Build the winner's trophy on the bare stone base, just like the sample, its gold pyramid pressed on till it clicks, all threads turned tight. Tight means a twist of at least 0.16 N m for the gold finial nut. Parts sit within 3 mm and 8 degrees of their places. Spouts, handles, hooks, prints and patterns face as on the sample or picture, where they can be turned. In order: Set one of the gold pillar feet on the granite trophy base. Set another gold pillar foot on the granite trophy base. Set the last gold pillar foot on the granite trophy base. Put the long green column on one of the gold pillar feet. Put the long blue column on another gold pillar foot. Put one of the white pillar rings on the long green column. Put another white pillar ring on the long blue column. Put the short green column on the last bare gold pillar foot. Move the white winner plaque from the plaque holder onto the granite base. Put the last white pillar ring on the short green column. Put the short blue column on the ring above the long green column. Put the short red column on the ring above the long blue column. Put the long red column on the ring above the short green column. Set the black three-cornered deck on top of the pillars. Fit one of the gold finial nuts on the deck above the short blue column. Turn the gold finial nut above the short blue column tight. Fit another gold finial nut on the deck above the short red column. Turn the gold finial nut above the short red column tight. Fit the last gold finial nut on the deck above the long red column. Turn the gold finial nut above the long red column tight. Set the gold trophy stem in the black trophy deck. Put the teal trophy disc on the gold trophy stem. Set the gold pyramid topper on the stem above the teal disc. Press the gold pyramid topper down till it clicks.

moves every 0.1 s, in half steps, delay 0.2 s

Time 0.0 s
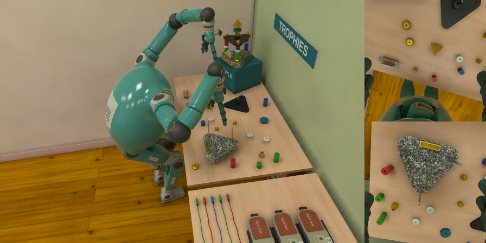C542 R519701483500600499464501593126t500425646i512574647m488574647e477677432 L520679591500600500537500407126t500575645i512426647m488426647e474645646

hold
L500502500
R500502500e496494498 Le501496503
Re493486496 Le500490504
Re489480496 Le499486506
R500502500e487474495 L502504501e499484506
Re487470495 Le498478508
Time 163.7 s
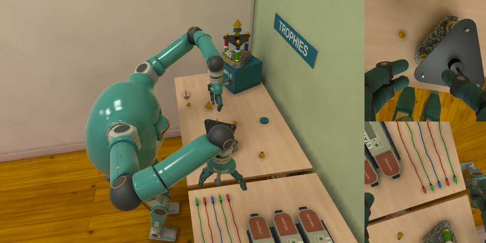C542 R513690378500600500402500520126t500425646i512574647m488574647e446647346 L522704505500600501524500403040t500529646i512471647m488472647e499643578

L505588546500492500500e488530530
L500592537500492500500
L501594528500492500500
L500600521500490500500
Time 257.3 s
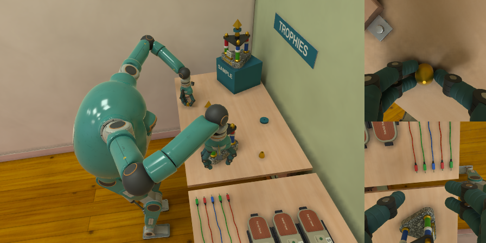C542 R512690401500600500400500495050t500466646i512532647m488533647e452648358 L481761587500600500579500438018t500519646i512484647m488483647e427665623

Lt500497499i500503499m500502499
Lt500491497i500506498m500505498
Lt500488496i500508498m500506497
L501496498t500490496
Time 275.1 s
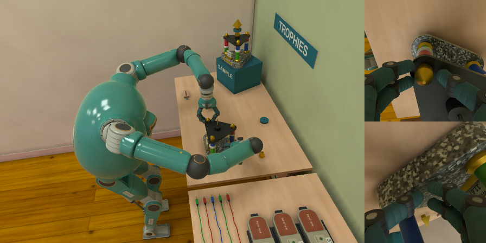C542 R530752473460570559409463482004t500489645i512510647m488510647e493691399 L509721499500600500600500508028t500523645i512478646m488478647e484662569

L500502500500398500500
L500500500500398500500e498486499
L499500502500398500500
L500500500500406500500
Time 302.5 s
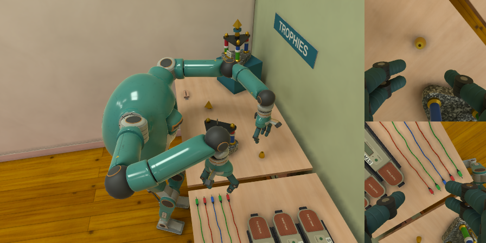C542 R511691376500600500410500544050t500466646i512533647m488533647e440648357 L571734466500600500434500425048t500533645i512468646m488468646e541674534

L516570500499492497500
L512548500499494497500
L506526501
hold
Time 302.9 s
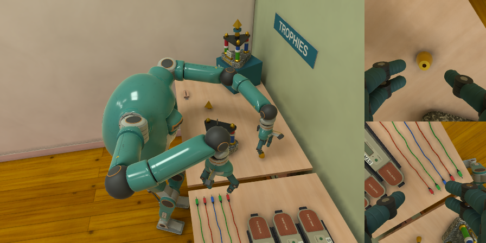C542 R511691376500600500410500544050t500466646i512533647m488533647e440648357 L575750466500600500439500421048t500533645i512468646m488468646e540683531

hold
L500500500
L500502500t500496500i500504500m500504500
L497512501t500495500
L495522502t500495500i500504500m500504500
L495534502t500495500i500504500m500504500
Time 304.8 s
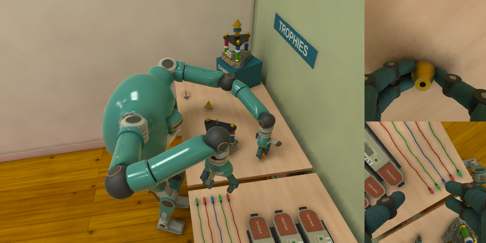C542 R511691376500600500410500544050t500466646i512533647m488533647e440648357 L575760466500600500439500421022t500519645i512480646m488480646e539688531

L496410503
L492398502
L484396505
L473394508
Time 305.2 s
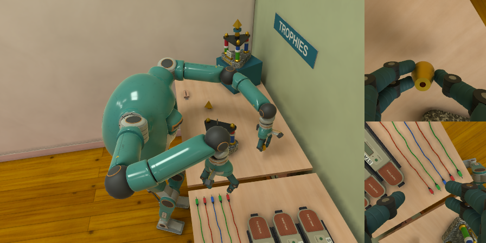C542 R511691376500600500410500544050t500466646i512533647m488533647e440648357 L574741467501600500439500421021t500519645i512480646m488480646e541678534

L464398512
L452404517
L441412520
L429424525
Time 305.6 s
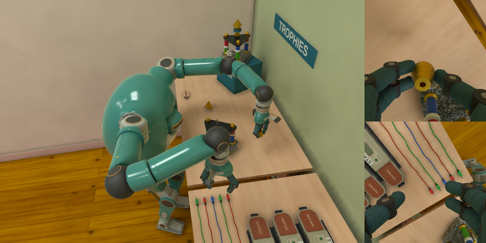C542 R511691376500600500410500544050t500466646i512533647m488533647e440648357 L566719470501600500439500421021t500519645i512480646m488480646e542666540

L418436528
L410448531
L406458530
L402468533
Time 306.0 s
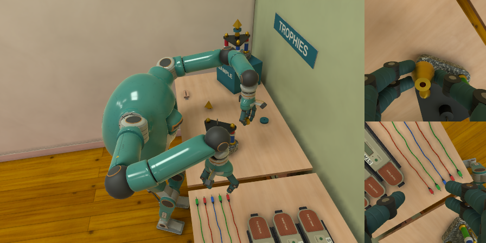C542 R511691376500600500410500544050t500466646i512533647m488533647e440648357 L548704476501600500439500421021t500519645i512480646m488480646e541659549

L402474533
L405478532
L411484529
L434498521e495484509
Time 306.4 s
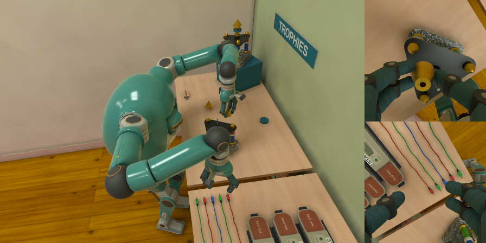C542 R511691376500600500410500544050t500466646i512533647m488533647e440648357 L527698484501600500439501421021t500519645i512480646m488480646e540654556

L458510511
L478510506
hold
hold
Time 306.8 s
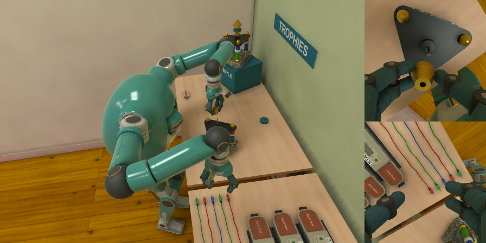C542 R511691376500600500410500544050t500466646i512533647m488533647e440648357 L516698487501600500439501421021t500519645i512480646m488480646e539653557

hold
L508506489
L513512480
L513514480
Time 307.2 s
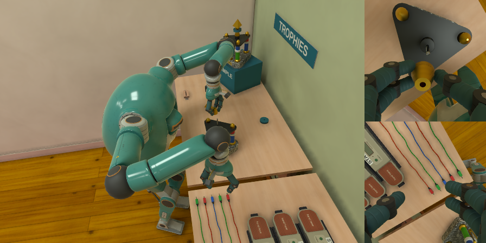C542 R511691376500600500410500544050t500466646i512533647m488533647e440648357 L517699486500600500439500421021t500519645i512480646m488480646e540653556

L509516487
L506516494
L501512498
L500510500
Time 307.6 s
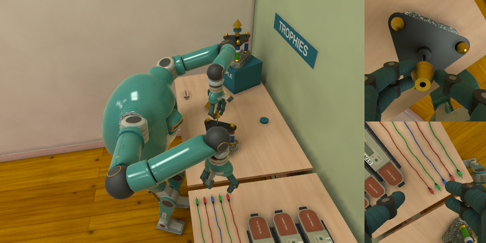C542 R511691376500600500410500544050t500466646i512533647m488533647e440648357 L519702483500600500439500421021t500519645i512480646m488480646e540655554

L500510500
L500510500
L500510500
hold
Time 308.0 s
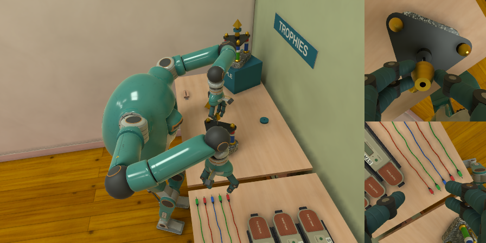C542 R511691376500600500410500544050t500466646i512533647m488533647e440648357 L519704483500600500439500421021t500519645i512480646m488480646e541657554

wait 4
L498500499
hold
hold
hold
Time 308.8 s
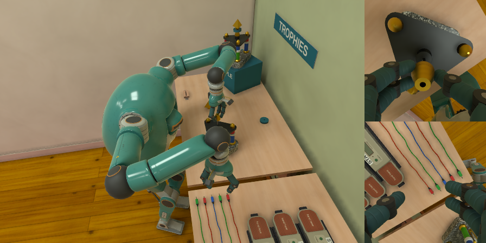C542 R511691376500600500410500544050t500466646i512533647m488533647e440648357 L519705483500600500439500421021t500519645i512480646m488480646e541657554

L499514502
L499528502
L500540500
L498544499
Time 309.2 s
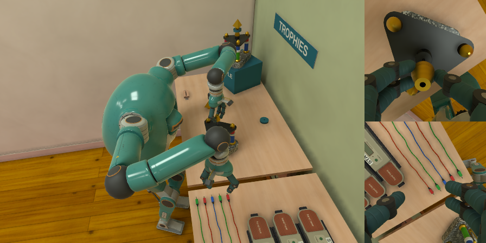C542 R511691376500600500410500544050t500466646i512533647m488533647e440648357 L519708483500600500439500421021t500518645i512480646m488480646e541659554

L500538500
L500526500
L497514501
hold
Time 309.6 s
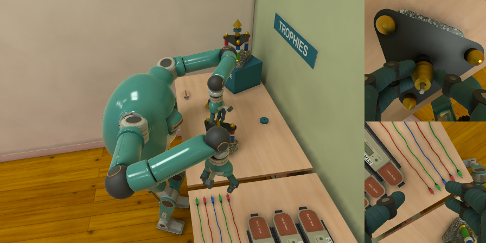C542 R511691376500600500410500544050t500466646i512533647m488533647e440648357 L519716483500600500439500421021t500518645i512480646m488480646e542664554

hold
L500500500t500491497i500508498m500507498
L500498500t500497499i500503499m500503499
Lt500501500i500499500m500499500
Lt500502500i500498500m500498500
L500496500t500503500i500497500m500497500
L500492500t500504500i500496500m500496500
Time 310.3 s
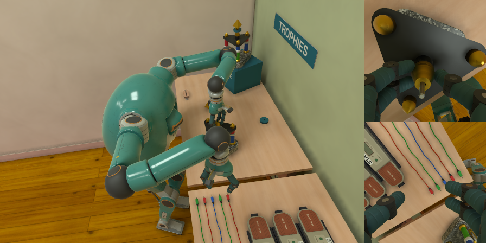C542 R511691376500600500410500544050t500466646i512533647m488533647e440648357 L519717483500600500439500421025t500520645i512478647m488478646e542664554

L500476500500498500500t500513500i500488500m500488500
L502456501t500520500i500481500m500481500
L507432504500494500500t500518500
L517416511500488500500
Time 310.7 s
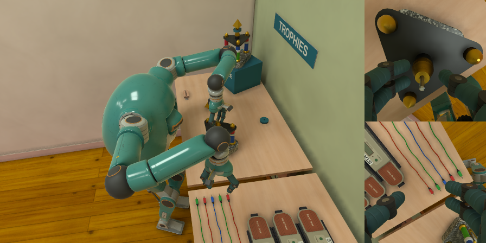C542 R511691376500600500410500544050t500466646i512533647m488533647e440648357 L519711483500600500439500421048t500532646i512467647m488467647e541661554

L537422527500486500500t500505500
L559444542500488500500
L574484552502488501500e488496560
L578524557502486501500e489514562
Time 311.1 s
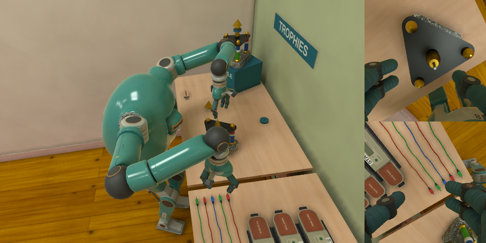C542 R511691376500600500410500544050t500466646i512533647m488533647e440648357 L527695489500600500447500415068t500543646i512458647m488458646e539653561

L578548554500486500500
L574562552500486500500
L571566550500488500500
L567572548501488498500
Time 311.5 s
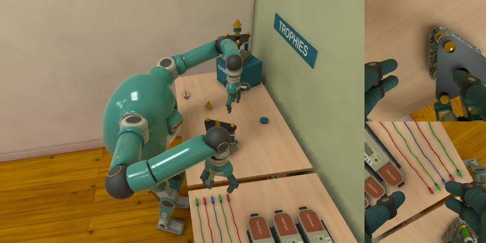C542 R511691376500600500410500544050t500466646i512533647m488533647e440648357 L544704500499600500456499410069t500544646i512458647m488458646e537658574

L565572547501486498500
L565572547500486500500
L565572547500486500500
L565572547499486497500
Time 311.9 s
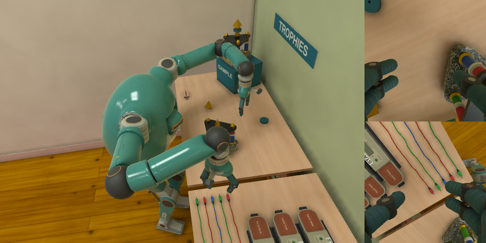C542 R511691376500600500410500544050t500466646i512533647m488533647e440648357 L559720511499600500465500406069t500544646i512458647m488458646e535667581

L566574545499488497500
L565574545501488498500
L565572547501486498500
L564570546500486500500
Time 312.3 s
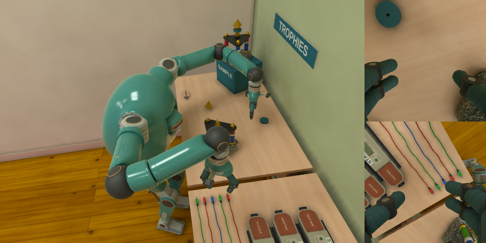C542 R511691376500600500410500544050t500466646i512533647m488533647e440648357 L574736521499600500475500403069t500544646i512458647m488458646e534674584

L560570544500488500500
L554562539501488498500
L544548531501490498500
L531532522
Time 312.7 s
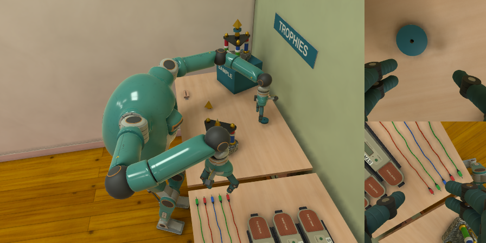C542 R511691376500600500410500544050t500466646i512533647m488533647e440648357 L588751531499600500485500401069t500544646i512458647m488458646e534681581

L515518510499498497500
hold
hold
hold
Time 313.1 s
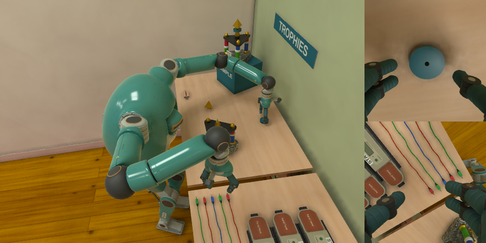C542 R511691376500600500410500544050t500466646i512533647m488533647e440648357 L592755534500600500487500401069t500544646i512458647m488458646e535684580

L504510497t500496500i500504500m500504500
L509520496t500495500i500505500m500505500
L506526497t500495500i500505500m500505500
L504524497t500495500i500505500m500505500
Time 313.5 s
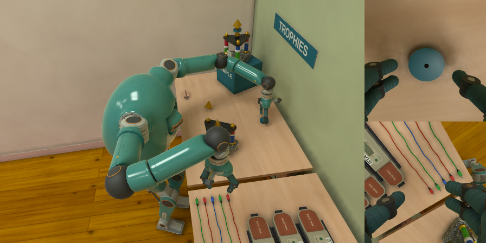C542 R511691376500600500410500544050t500466646i512533647m488533647e440648357 L593757533500600500487500401063t500541646i512460647m488460646e535685579

Lt500495500i500505500m500505500
L500504500t500495500i500505500m500505500
Lt500495500i500505500m500505500
Lt500495500i500505500m500505500
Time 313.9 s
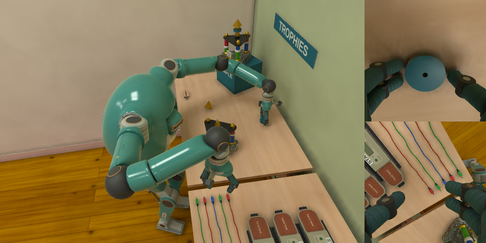C542 R511691376500600500410500544050t500466646i512533647m488533647e440648357 L593761533500600500487500401052t500535646i512466647m488466646e535687578

Lt500495500i500505500m500505500
Lt500499500i500501500m500505500
Lt500495499i500503500m500503500
Lt500490497i500507498m500506498
Lt500485496i500510498m500509498
hold
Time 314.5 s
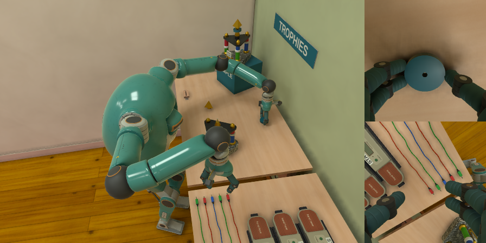C542 R511691376500600500410500544050t500466646i512533647m488533647e440648357 L593761533500600500487500401045t500532646i512469647m488470647e535687578

L500498500i500511498m500510498
L500484500
L500470500e504478502
L502466501
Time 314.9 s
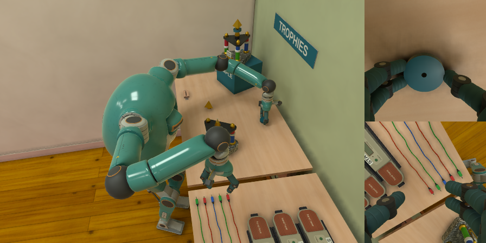C542 R511691376500600500410500544050t500466646i512533647m488533647e440648357 L593760533500600500487500401043t500530645i512470647m488470646e535686578

L500470500
L498482499
hold
hold
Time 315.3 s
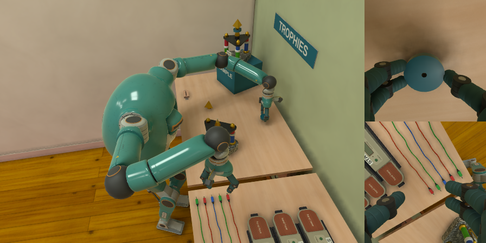C542 R511691376500600500410500544050t500466646i512533647m488533647e440648357 L593754533500600500487500401043t500530645i512470647m488470646e535682579

hold
B496500505
B486501520
L499498502 B473501537
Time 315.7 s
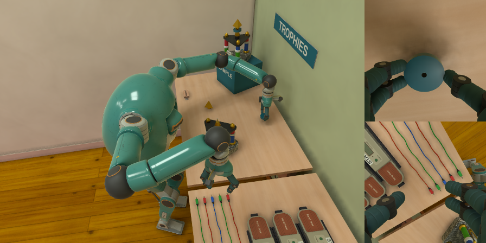C542 R511691377500600500410500544050t500466646i512533647m488533647e440648357 L593753534500600500488500401043t500530645i512470647m488470646e534682579

L495496504500500500500 B465501549
B464501550
B471501540
B484500522
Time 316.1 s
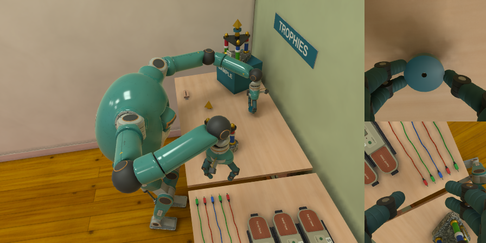C542 R512690392500600500405500531050t500466646i512533647m488533647e445648363 L573753559500600500501500400043t500530645i512470647m488470646e510682596

hold
hold
hold
hold
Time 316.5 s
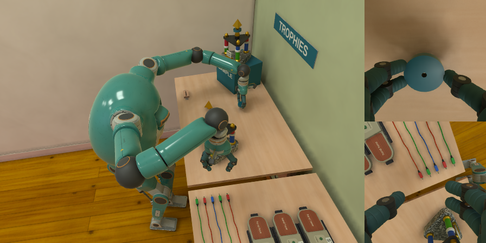C542 R513691396500600500404500528050t500466646i512533647m488533647e446648364 L567753564500600500505500400043t500530645i512470647m488470646e502682600

hold
hold
hold
L492488486
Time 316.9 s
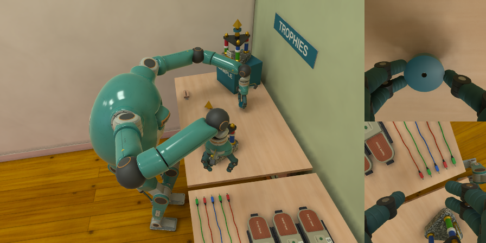C542 R513691396500600500404500528050t500466646i512533647m488533647e446648364 L567753564500600500505500400043t500530645i512470647m488470646e502682599

L479474468
L468458450
L459448437
L455442428
